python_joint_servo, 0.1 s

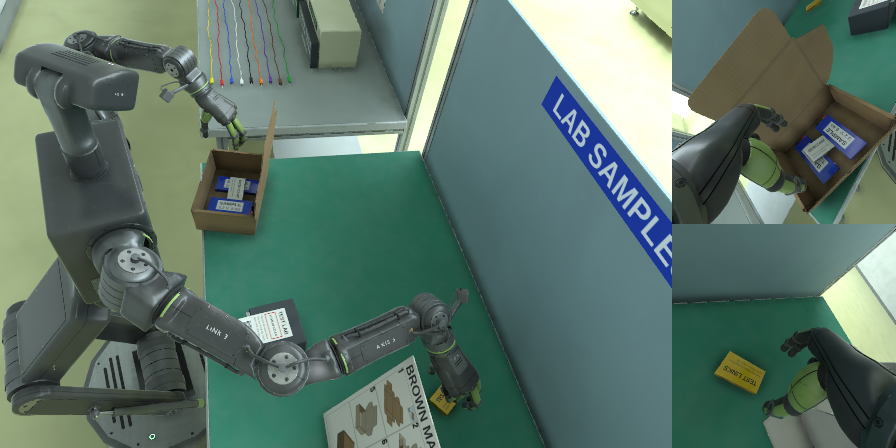R joints 70 52 -57 57 36 -83 69, 589 -562 114, 0 0 -100, 37 -93 0, 78, tips 15 0 125, 24 93 125, 6 93 126, -10 40 66, -22 39 59. L joints 31 89 -17 137 97 -64 5, 335 251 200, 0 0 -100, -72 70 1, 81, tips 15 1 125, 24 -95 126, 6 -95 125, -10 -41 66, -21 -39 59. Torso joints 382. Base. Camera 109 -785 1117, 33 55 -77, 91 -41 10
right.servo_j([1.227, 0.900, -1.000, 1.001, 0.631, -1.456, 1.204])
right.gripper.move(0.078)
right.move_thumb(0.015, 0.000, 0.125)
right.move_index(0.024, 0.093, 0.125)
right.move_middle(0.006, 0.093, 0.126)
right.move_ring(-0.010, 0.040, 0.066)
right.move_little(-0.022, 0.039, 0.059)
left.servo_j([0.546, 1.550, -0.295, 2.390, 1.695, -1.114, 0.080])
left.gripper.move(0.081)
left.move_thumb(0.015, 0.001, 0.125)
left.move_index(0.024, -0.095, 0.126)
left.move_middle(0.006, -0.095, 0.125)
left.move_ring(-0.010, -0.041, 0.066)
left.move_little(-0.021, -0.039, 0.059)
torso.move(0.382)
base.move(0.000, 0.000, 0.000)

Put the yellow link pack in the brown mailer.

right.servo_j([1.225, 0.902, -1.002, 1.007, 0.626, -1.455, 1.209])
right.move_index(0.024, 0.094, 0.125)
right.move_ring(-0.010, 0.040, 0.065)
right.move_little(-0.021, 0.039, 0.059)
left.servo_j([0.546, 1.549, -0.295, 2.390, 1.695, -1.115, 0.080])
left.move_thumb(0.015, 0.001, 0.124)
left.move_index(0.024, -0.094, 0.126)
